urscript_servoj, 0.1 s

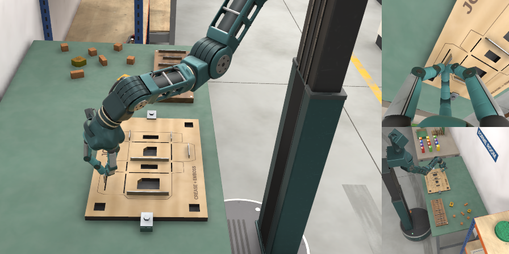R joints -43 35 62 -28 -69 -133, 504 336 68, 0 0 -100, -100 1 0, 0, tips 0 -10 153, 5 3 151, -5 3 150. Torso joints 806. Base. Camera 375 1215 853, -7 -80 -59, -100 4 6
servoj([-0.7589, 0.6098, 1.0886, -0.4965, -1.2021, -2.3127])
rq_move(255)
set_thumb([0.000, -0.010, 0.153])
set_index([0.005, 0.003, 0.151])
set_middle([-0.005, 0.003, 0.150])
set_torso([0.806])
set_base([0.000, 0.000, 0.0000])

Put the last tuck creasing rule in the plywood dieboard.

servoj([-0.7670, 0.6246, 1.0251, -0.5263, -1.1724, -2.2986])
rq_move(181)
set_thumb([0.000, 0.023, 0.128])
set_index([-0.029, -0.017, 0.116])
set_middle([0.028, -0.016, 0.117])
set_base([0.000, 0.000, -0.0003])
